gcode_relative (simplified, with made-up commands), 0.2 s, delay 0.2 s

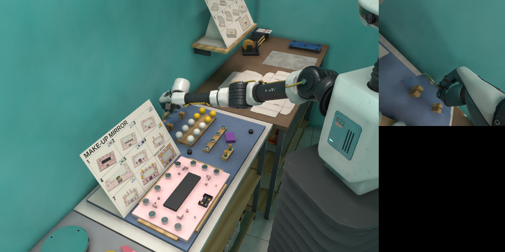R 279 -843 124, -26 -22 -94, 62 -79 1, 0, tips 15 43 124, 22 53 125, 6 53 125, -10 40 60, -21 40 54. Base. Camera 664 447 1024, -28 -75 -60, -93 37 -3

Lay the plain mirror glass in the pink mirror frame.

G91 G1 X-0.3 Y-0.1 Z6.6 A0.0 B0.0 C0.0 S0.3
M100 (ring) 0.1 1.1 -1.9
M100 (little) -0.5 1.3 -2.2
